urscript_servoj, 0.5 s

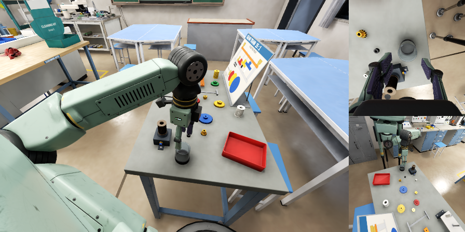R joints -103 105 62 128 61 101 -131, 496 186 129, 1 0 -100, -99 -16 -1, 65. Torso joints 558. Base. Camera 226 45 495, 63 40 -67, 54 -84 0
servoj([-1.7988, 1.8347, 1.0849, 2.2273, 1.0635, 1.7626, -2.2800])
rq_move(117)
set_torso([0.558])
set_base([0.000, 0.000, 0.0000])

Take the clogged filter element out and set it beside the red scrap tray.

servoj([-1.8012, 1.8553, 1.1701, 1.9650, 1.1508, 1.8080, -1.6249])
rq_move(128)
set_base([0.000, 0.000, 0.0001])
